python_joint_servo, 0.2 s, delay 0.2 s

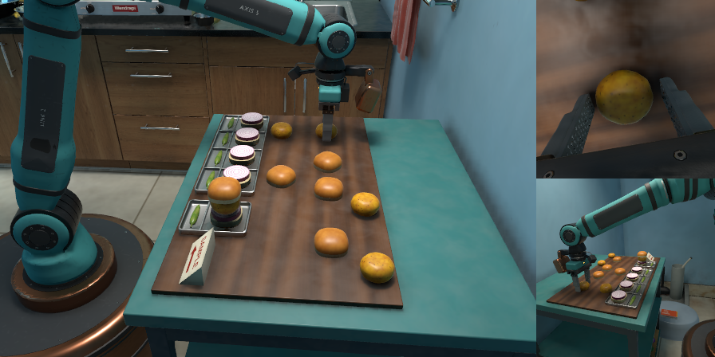R joints -14 13 98 0 69 14, 745 175 32, 0 0 -100, 0 100 0, 67. Base. Camera 712 -794 518, -10 83 -55, 99 11 -1
arm.servo_j([-0.250, 0.219, 1.713, 0.002, 1.204, 0.252])
arm.gripper.move(0.067)
base.move(0.000, 0.000, 0.000)

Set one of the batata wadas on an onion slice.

arm.servo_j([-0.249, 0.219, 1.715, 0.002, 1.202, 0.251])
arm.gripper.move(0.048)
